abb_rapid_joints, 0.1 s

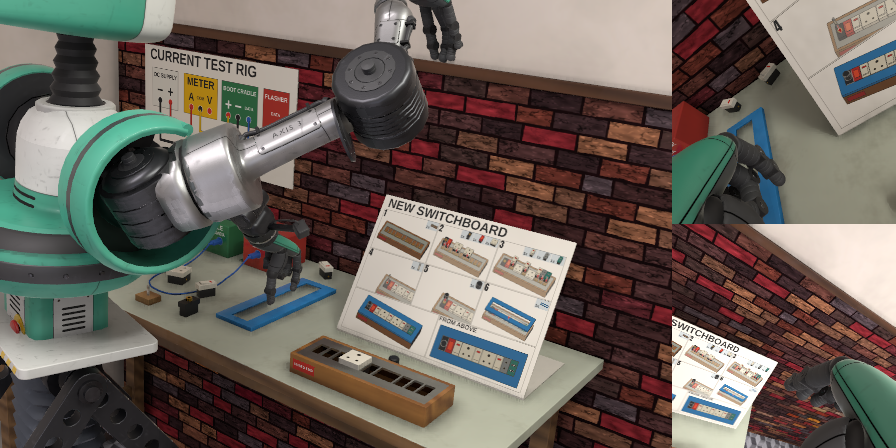R joints 122 37 -70 86 -97 105 -133, 474 -147 607, 0 0 -100, 100 0 0, 96, tips 15 -12 123, 21 106 124, 4 106 125, -13 107 122, -28 104 102. L joints 57 46 -78 113 26 -87 91, 470 156 107, 0 0 -100, -91 -40 0, 45, tips 15 -6 125, 15 -87 126, 7 -44 74, -10 -40 66, -21 -39 59. Torso joints 353. Base. Camera -392 -1102 744, 59 75 -31, 80 -60 6
T_ROB_R: MoveAbsJ [122.4,37.0,-70.2,85.7,-96.6,105.2,-133.0], vmax, fine, tool0;
T_ROB_R: g_MoveTo 96.0;
T_ROB_R: Set_thumb [14.9,-12.0,123.1];
T_ROB_R: Set_index [21.1,105.6,124.2];
T_ROB_R: Set_middle [3.9,106.3,125.3];
T_ROB_R: Set_ring [-12.6,106.7,121.6];
T_ROB_R: Set_little [-28.1,104.4,102.2];
T_ROB_L: MoveAbsJ [57.1,46.2,-77.8,112.9,26.0,-86.6,90.9], vmax, fine, tool0;
T_ROB_L: g_MoveTo 44.8;
T_ROB_L: Set_thumb [15.2,-5.7,124.8];
T_ROB_L: Set_index [15.1,-86.9,125.7];
T_ROB_L: Set_middle [6.5,-44.0,74.0];
T_ROB_L: Set_ring [-9.6,-40.0,66.2];
T_ROB_L: Set_little [-21.0,-39.1,59.4];
Set_torso [352.8];
Set_base [0.0,0.0,0.0];

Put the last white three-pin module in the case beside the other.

T_ROB_R: MoveAbsJ [122.6,36.8,-70.2,85.4,-96.6,105.4,-133.2], vmax, fine, tool0;
T_ROB_L: MoveAbsJ [56.2,55.0,-76.8,115.9,27.6,-82.6,89.6], vmax, fine, tool0;
T_ROB_L: g_MoveTo 44.5;
T_ROB_L: Set_thumb [15.1,-6.7,124.6];
T_ROB_L: Set_index [15.1,-86.2,125.6];
T_ROB_L: Set_middle [6.5,-44.0,74.1];
T_ROB_L: Set_ring [-9.6,-40.0,65.8];
T_ROB_L: Set_little [-21.6,-39.1,59.5];
Set_torso [351.4];
Set_base [-0.2,0.1,0.0];
